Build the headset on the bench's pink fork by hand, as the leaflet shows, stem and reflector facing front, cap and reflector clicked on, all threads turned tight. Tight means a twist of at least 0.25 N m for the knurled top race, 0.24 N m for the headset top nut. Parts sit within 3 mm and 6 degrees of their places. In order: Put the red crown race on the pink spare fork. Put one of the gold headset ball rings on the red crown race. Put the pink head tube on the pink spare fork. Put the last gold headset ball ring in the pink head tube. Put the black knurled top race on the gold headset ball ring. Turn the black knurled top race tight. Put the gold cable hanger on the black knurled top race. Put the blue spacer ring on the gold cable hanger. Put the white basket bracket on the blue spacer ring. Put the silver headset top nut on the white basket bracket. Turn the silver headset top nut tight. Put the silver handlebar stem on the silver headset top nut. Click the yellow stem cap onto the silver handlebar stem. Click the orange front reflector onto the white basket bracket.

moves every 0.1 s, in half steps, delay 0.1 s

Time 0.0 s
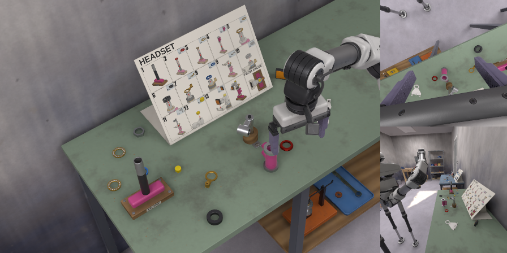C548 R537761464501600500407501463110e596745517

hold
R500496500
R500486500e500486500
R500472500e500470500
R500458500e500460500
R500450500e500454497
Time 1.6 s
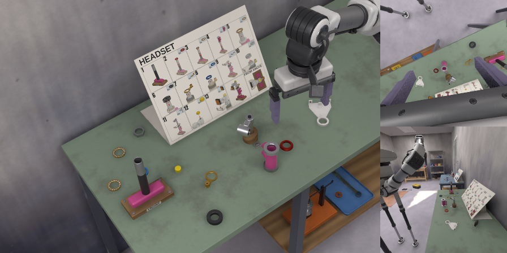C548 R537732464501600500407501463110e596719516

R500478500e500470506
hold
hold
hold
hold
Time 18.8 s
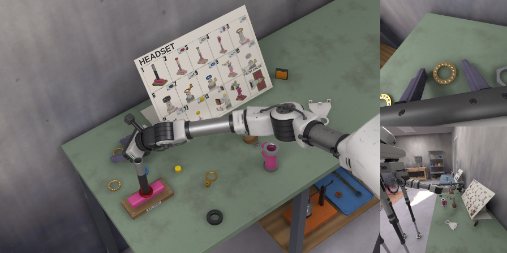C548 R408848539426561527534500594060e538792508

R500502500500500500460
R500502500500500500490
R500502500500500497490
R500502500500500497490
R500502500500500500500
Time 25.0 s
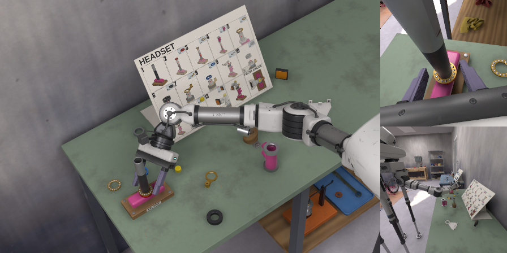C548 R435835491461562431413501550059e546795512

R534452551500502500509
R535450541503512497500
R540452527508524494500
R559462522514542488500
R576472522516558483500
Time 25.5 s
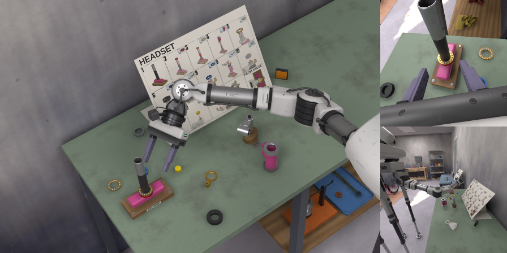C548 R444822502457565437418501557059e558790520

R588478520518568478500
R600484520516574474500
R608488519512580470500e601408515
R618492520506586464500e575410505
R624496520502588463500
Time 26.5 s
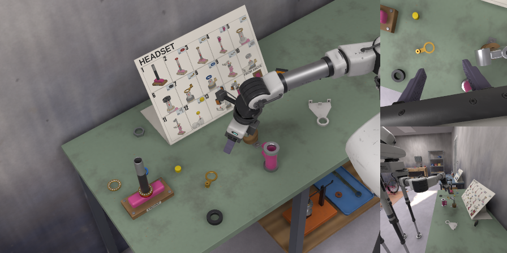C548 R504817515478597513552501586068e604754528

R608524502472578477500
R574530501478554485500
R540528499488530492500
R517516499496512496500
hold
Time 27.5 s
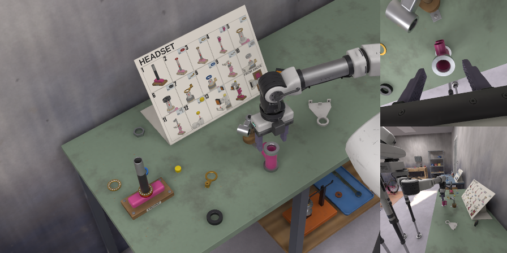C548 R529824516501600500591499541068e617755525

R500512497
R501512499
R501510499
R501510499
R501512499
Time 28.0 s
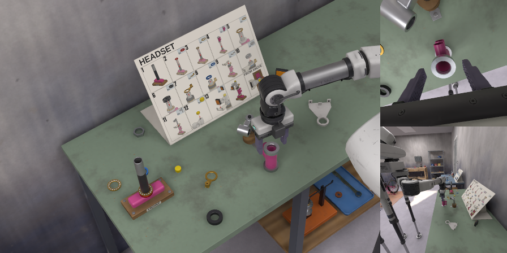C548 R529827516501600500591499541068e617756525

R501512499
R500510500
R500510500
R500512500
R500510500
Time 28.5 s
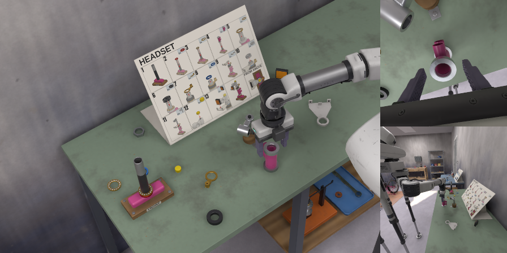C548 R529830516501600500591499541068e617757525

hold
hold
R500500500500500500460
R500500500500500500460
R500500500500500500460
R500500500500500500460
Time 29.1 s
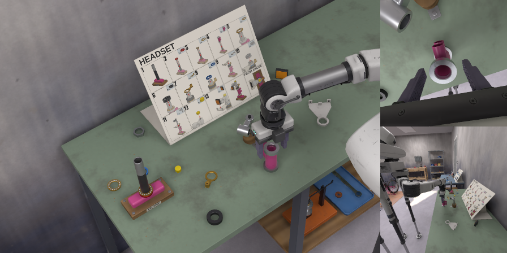C548 R529831516501600500591499541063e617758525

R500500500500500500460
R500500500500500500490
R500500500500500500490
R500500500500500500490
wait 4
R500476500
R496450499
R470426494
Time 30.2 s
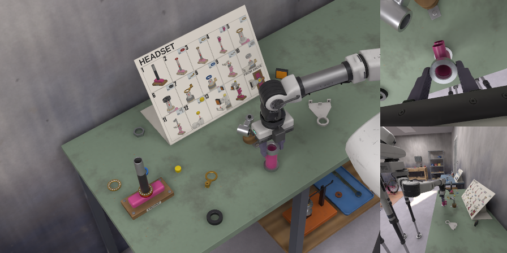C548 R529831516501600500591499541046e617757525

R442414486500498500500
R419416481500494500500
R406426477500494500500
R399432476500494500500
R396436476501494501500
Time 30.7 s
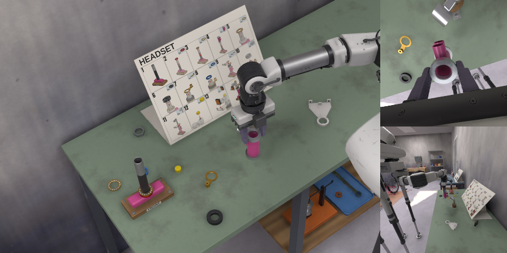C548 R513809511502600500590499544046e600747527

R395440475500494503500
R393442474499494501500
R393444474500494500500
R392446475501494501500
R390450474501494501500e391488467
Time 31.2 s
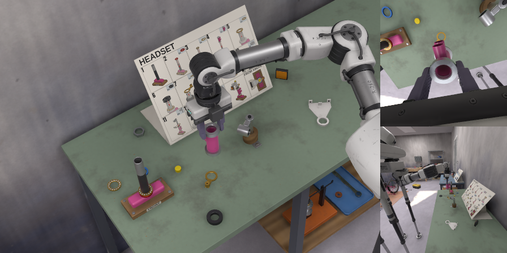C548 R484792504502600500587499549046e570739524

R390452474501494501500
R387456474501494501500
R387458474501494501500
R389466475501494501500
R396476476
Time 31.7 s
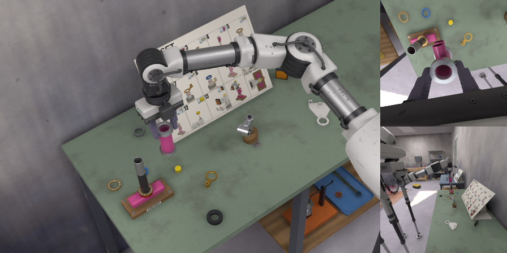C548 R453779496501600500584499554046e540735510

R423496483500496500500
R452512490
R479514499
hold
R501500501501500501500
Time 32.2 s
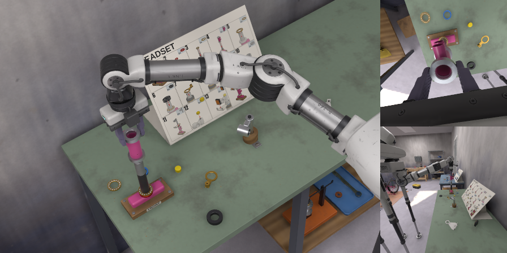C548 R435778491501600500582499557046e523737495

hold
hold
R499510501
R499522501503502500500
R500528500
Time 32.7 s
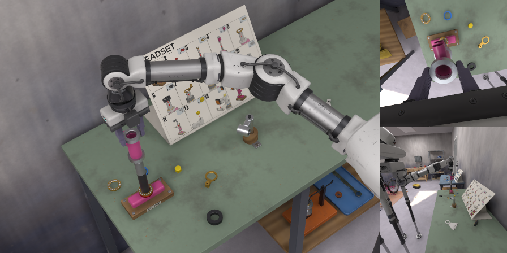C548 R435779491501600500582499557046e523737496

R500524500
R500514500
hold
hold
hold
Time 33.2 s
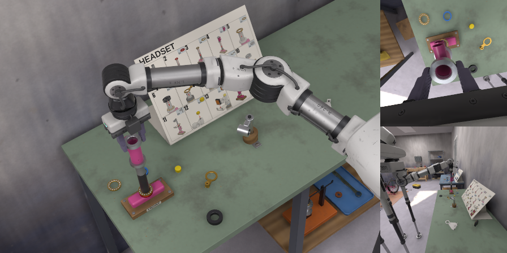C548 R435785491501600501583498556046e523740497

R501522499
R501546499
R501564501
R501570501
R500572500
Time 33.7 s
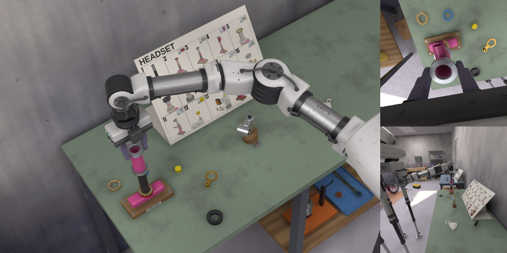C548 R435795491501600501583498556046e524744499

R500572500
R501570499
R500564500
R500546500
R500528500
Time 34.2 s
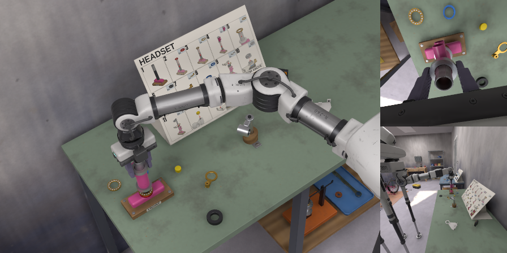C548 R435815491501600501583499556046e524753501

R501512499
hold
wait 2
R500500500500500500517
hold
hold
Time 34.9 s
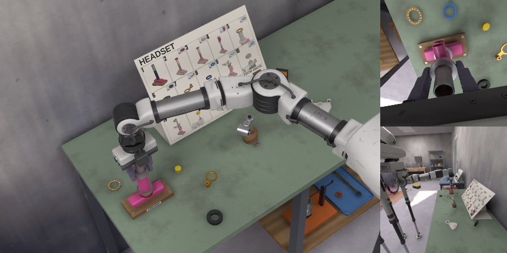C548 R435817491501600501583499556046e524755502

hold
hold
hold
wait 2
R500480500
R500456500
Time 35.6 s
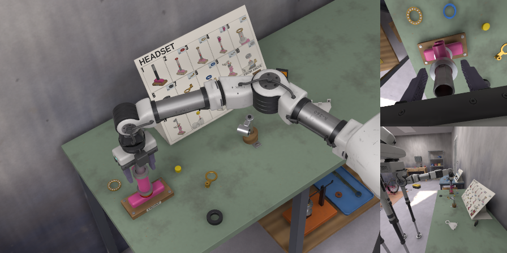C548 R435817491501600501583499556063e524755502

R501430501
R501418501
R500428500
R499452499
R500478500
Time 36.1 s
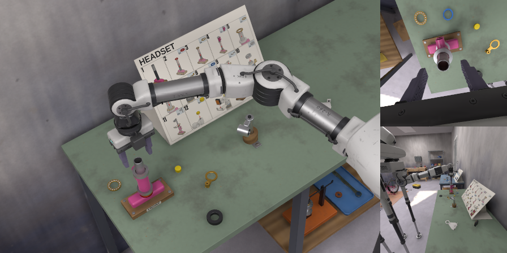C548 R435799491500600502583499556063e524746500

hold
R500500500
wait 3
B503502500
B513509500
B526517500
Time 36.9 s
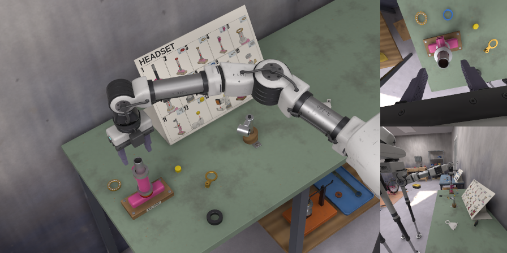C548 R435797491501600501583499556063e524745500

R494506503499500499500 B537525500
B543529500
B544529500
B539526500
B529519500
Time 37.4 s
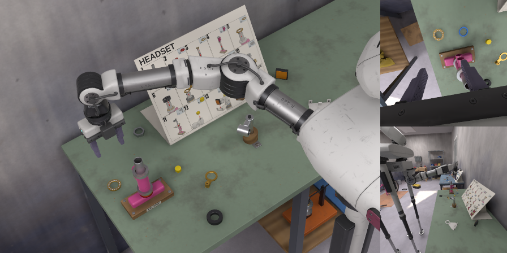C548 R413797500501600501583499556063e502745509

B515510500
hold
hold
hold
hold
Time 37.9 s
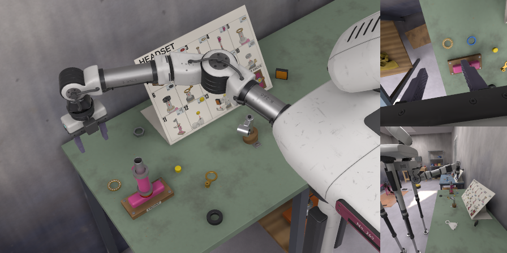C548 R405797504501600501583499556063e493745512

hold
hold
hold
hold
R501520501500500500503
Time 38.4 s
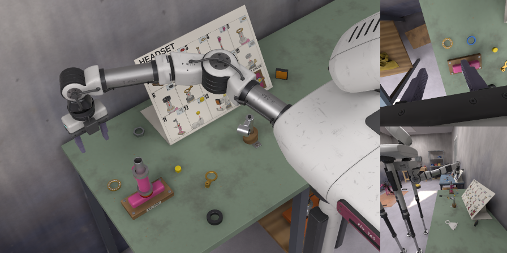C548 R405797504501600501583499556063e493745512

R506546503
R507578504
R509604505
R509616505
R509618505499500501500
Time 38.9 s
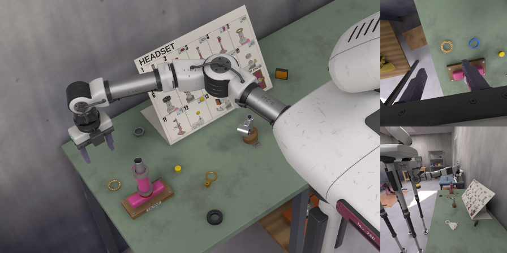C548 R406813504501600501583499556066e495752515

R509616505
R506608505
R503584503
R501554501
R503526500
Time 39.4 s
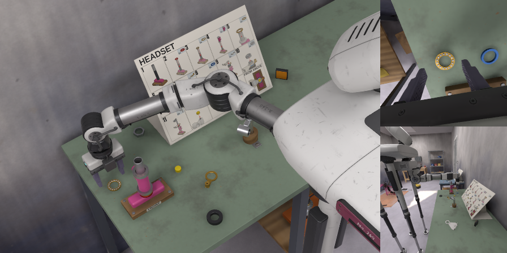C548 R408842506501600500583499556066e495767517

hold
hold
hold
R501508501500498500500
R503518500
R503522500
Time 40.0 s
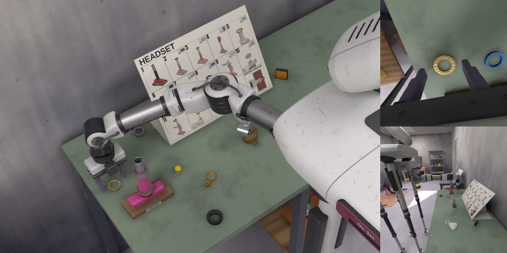C548 R408846506500600500583499556066e495769517

R503518500
R501512499
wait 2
R500500500500500500460
R500500500500500500460
R500500500500500500460
hold
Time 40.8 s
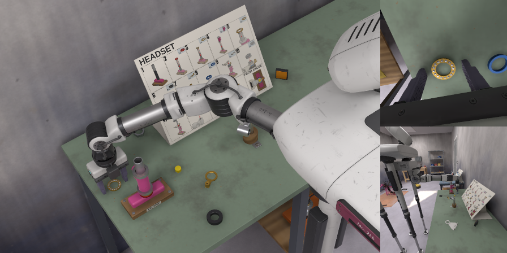C548 R409850506500600500583499556066e495771516

hold
R500500500500500500460
R500500500500500500490
R500500500500500500490
R500500500500500500490
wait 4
R500472500
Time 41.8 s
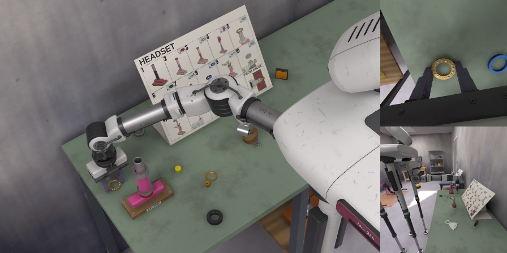C548 R409850506500600500583499556042e495771516

R500440500
R507406498
R515384492
R526374484
R539374476
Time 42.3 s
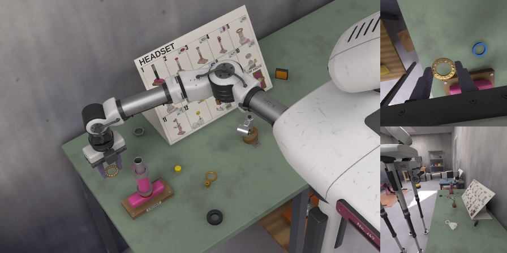C548 R411828505500600501583500557042e498761519

R553380470
R564390464
R575406458
R579426454
R561472464
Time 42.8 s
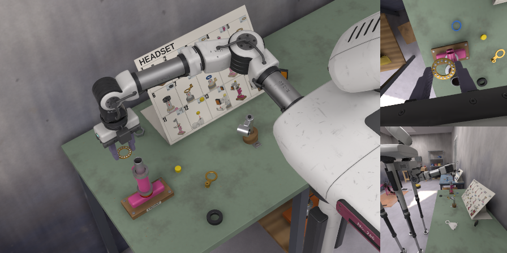C548 R428798496500600501582500557042e511742526

R536514479
R514522491
hold
R501500499
hold
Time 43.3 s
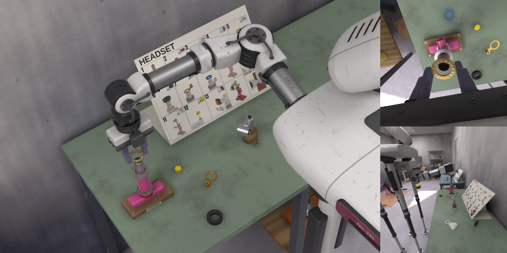C548 R435799492501600501583499557042e516740528

R500502500
R501510499
R503520497
R501526499e499518504
R500532500e500522506
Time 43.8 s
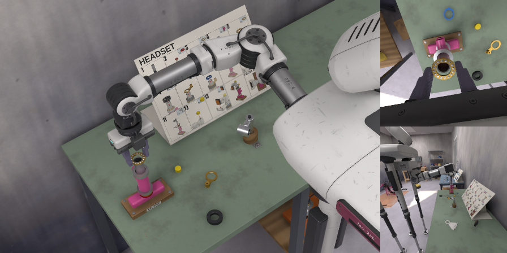C548 R435802491501600501582499557042e516741529

R500542500
R500548500
R500540500
R500528500
hold
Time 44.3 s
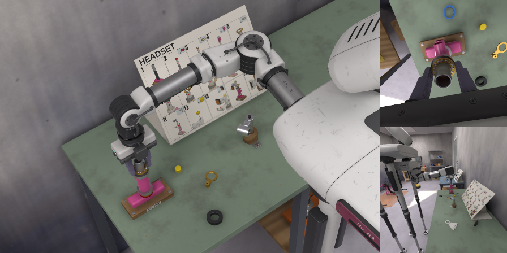C548 R435812491501600501583499556042e516747530

R500504500
hold
hold
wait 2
R500502500
R500504500
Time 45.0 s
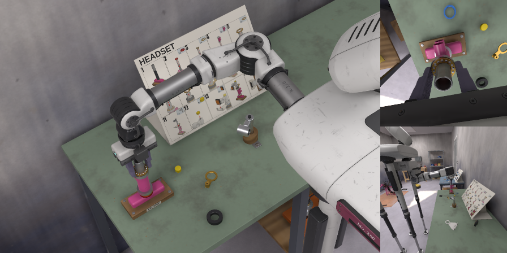C548 R435813491500600501583499556042e516748530

hold
hold
R500504500
R500502500
R500500500
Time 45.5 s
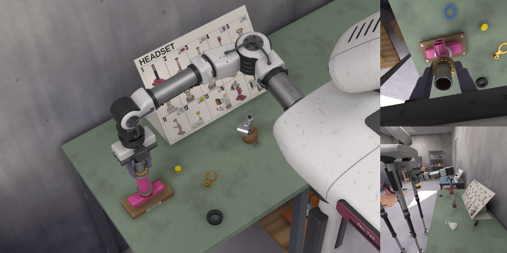C548 R435813491500600501583499556042e516748530

hold
hold
hold
R500500500500500500518
hold
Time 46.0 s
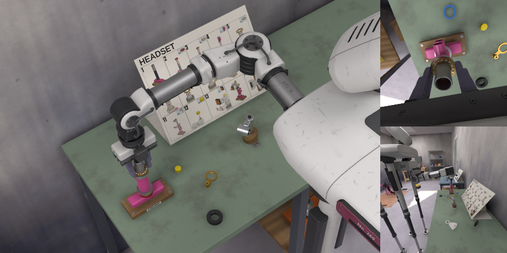C548 R435813491501600501583499556042e516748530

hold
hold
hold
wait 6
R500498500
hold
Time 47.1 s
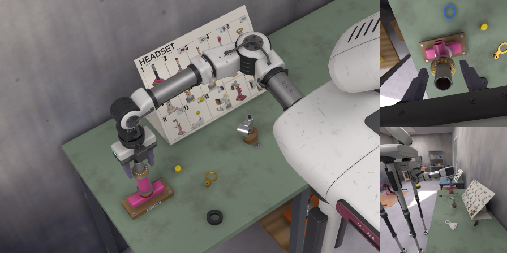C548 R435813491501600501583499556060e516748530

hold
hold
R506478497500492500509
R518460492500478500500
R543474483500446500500
R568504471500416500500
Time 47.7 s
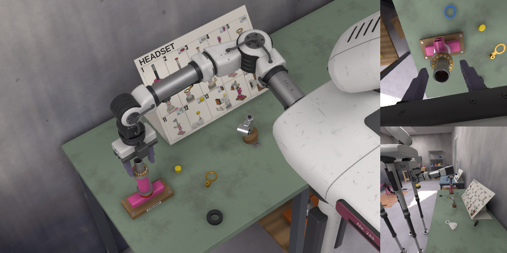C548 R437809490500600501578499563060e517745530

R581530466500400500500
R584544466499398499500
R582554465499398499500
R582560465500396500500
R584566463500396500500e542546517
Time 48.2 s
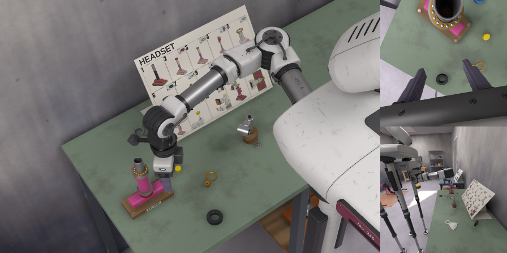C548 R458817482500600500500500600069e529750536

R582570465499398499500e539544514
R581578466499400499500
R575580469500406500500
R554568477500434500500
R529552486500464500500
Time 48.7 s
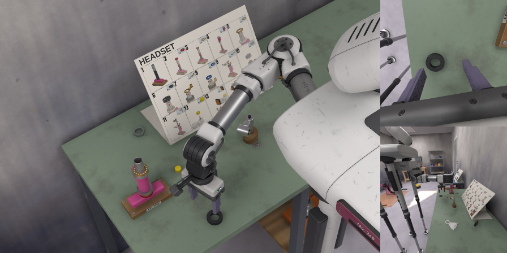C548 R481837474500600500419500558069e539761540

R513528495499484499500
hold
R500500500
hold
R499502501
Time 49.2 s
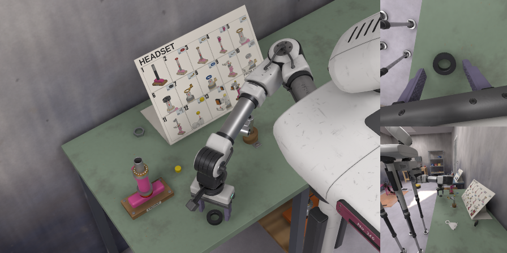C548 R485844472501600499410501543069e539764540

R497512503503502500500
R497524503
R499528501
R500524500
R500514500
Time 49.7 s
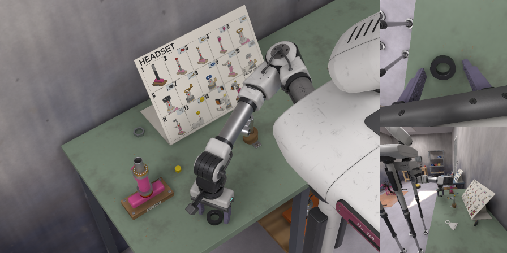C548 R484849472501600501410501544069e538766540

R500504500
hold
R500500500500500500460
R500500500500500500460
R500500500500500500460
hold
R500500500500500500460
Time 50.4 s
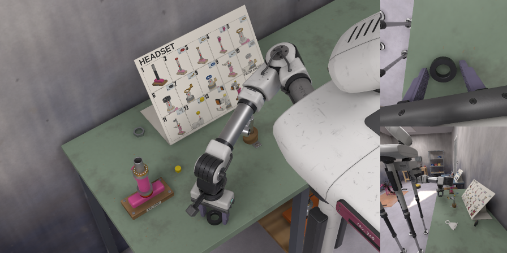C548 R484850472501600501410500544050e538767540

R500500500500500500460
R500500500500500500490
R500500500500500500490
R500500500500500500490
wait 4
R500476500
R496450502500496500500
R478424509500474500500
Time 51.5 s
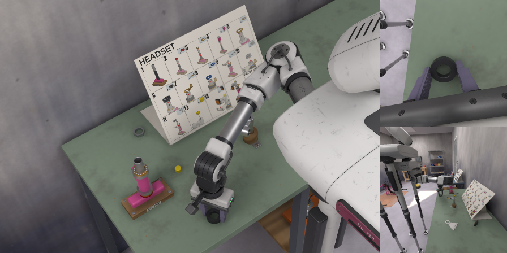C548 R484846472501600501410500544045e538766540

R459408517500450500500e491446495
R441404524500428500500e487452493
R430408528500414500500e478456491
R425414531500408500500e470466488
R423418532500406500500e466476487
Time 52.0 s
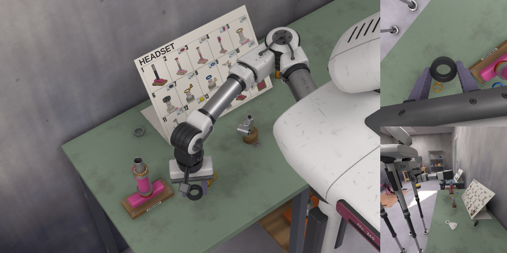C548 R470822478501600500401501485045e536752539

R423422532500404500500e463484487
R423426532500404500500
R423434532500404500500
R425440531501404501500
R426452529501408501500
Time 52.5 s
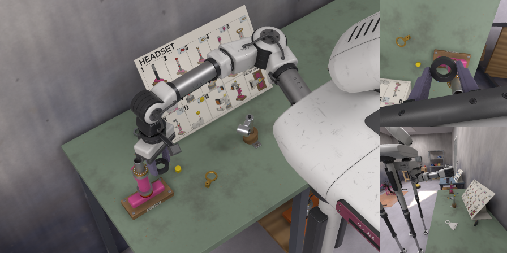C548 R451803485501600500442500418045e525748534

R432468529501416501500
R451496520501438501500
R472518512501464501500
R489518506500484500500
hold
